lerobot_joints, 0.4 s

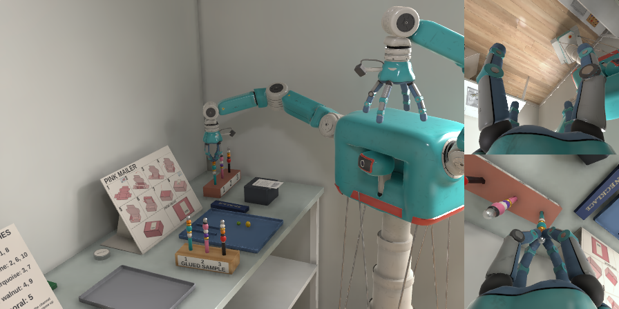R joints 22 106 -44 64 -65 78 130, 290 -756 990, -1 0 -100, 95 31 -1, 7, tips 0 -10 123, 10 0 123, 0 11 123, -11 0 123. L joints 150 61 -116 64 -41 115 -46, 401 290 1399, 1 0 -100, 25 -97 1, 126, tips 0 73 123, 73 0 123, 0 -73 123, -73 0 123. Torso joints 462. Base. Camera 1399 1105 1713, -52 -80 -31, -83 55 -4
{"right_j1.pos": 21.7, "right_j2.pos": 105.7, "right_j3.pos": -43.5, "right_j4.pos": 63.7, "right_j5.pos": -65.3, "right_j6.pos": 77.6, "right_j7.pos": 130.4, "right_grip.pos": 6, "right_thumb_x.pos": 0.0, "right_thumb_y.pos": -10.1, "right_thumb_z.pos": 123.1, "right_index_x.pos": 9.8, "right_index_y.pos": 0.0, "right_index_z.pos": 122.6, "right_middle_x.pos": 0.0, "right_middle_y.pos": 10.7, "right_middle_z.pos": 123.2, "right_ring_x.pos": -11.3, "right_ring_y.pos": 0.0, "right_ring_z.pos": 122.7, "left_j1.pos": 150.2, "left_j2.pos": 60.6, "left_j3.pos": -115.8, "left_j4.pos": 64.3, "left_j5.pos": -41.4, "left_j6.pos": 115.3, "left_j7.pos": -45.8, "left_grip.pos": 100, "left_thumb_x.pos": 0.0, "left_thumb_y.pos": 72.7, "left_thumb_z.pos": 123.1, "left_index_x.pos": 72.8, "left_index_y.pos": 0.0, "left_index_z.pos": 123.1, "left_middle_x.pos": 0.0, "left_middle_y.pos": -72.8, "left_middle_z.pos": 123.1, "left_ring_x.pos": -72.8, "left_ring_y.pos": 0.0, "left_ring_z.pos": 123.1, "t1.pos": 461.8, "forward.pos": 0.0, "left.pos": 0.0, "turn_left.pos": 0.0}

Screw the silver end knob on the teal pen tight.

{"right_j1.pos": 21.9, "right_j2.pos": 105.8, "right_j3.pos": -44.1, "right_j4.pos": 63.7, "right_j5.pos": -65.0, "right_j6.pos": 77.5, "right_j7.pos": 153.8, "right_grip.pos": 0, "right_thumb_x.pos": 0.0, "right_thumb_y.pos": -1.8, "right_thumb_z.pos": 118.6, "right_index_x.pos": -1.6, "right_index_y.pos": 0.0, "right_index_z.pos": 116.0, "right_middle_x.pos": 0.0, "right_middle_y.pos": -2.8, "right_middle_z.pos": 115.7, "right_ring_x.pos": 0.5, "right_ring_y.pos": 0.0, "right_ring_z.pos": 116.4, "left_j1.pos": 150.2, "left_j2.pos": 60.6, "left_j3.pos": -115.8, "left_j4.pos": 64.3, "left_j5.pos": -41.4, "left_j6.pos": 115.3, "left_j7.pos": -45.8, "left_grip.pos": 100, "left_thumb_x.pos": 0.0, "left_thumb_y.pos": 72.7, "left_thumb_z.pos": 123.1, "left_index_x.pos": 72.8, "left_index_y.pos": 0.0, "left_index_z.pos": 123.1, "left_middle_x.pos": 0.0, "left_middle_y.pos": -72.8, "left_middle_z.pos": 123.1, "left_ring_x.pos": -72.8, "left_ring_y.pos": 0.0, "left_ring_z.pos": 123.1, "t1.pos": 461.8, "forward.pos": 0.0, "left.pos": 0.0, "turn_left.pos": 0.0}
